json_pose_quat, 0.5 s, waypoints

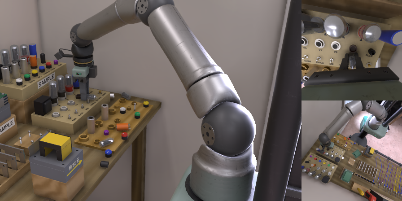R 600 -337 56, 0 0 -100, 24 -97 0, 18. Camera -54 745 660, 31 -84 -44, -93 -36 3
{"arm": {"position": [0.600, -0.337, 0.056], "rotation": [0.001, -0.993, -0.121, 0.000], "gripper": 0.018}}

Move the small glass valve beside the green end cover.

{"arm": {"position": [0.591, -0.321, 0.096], "rotation": [0.000, -0.989, -0.147, -0.001], "gripper": 0.000}}
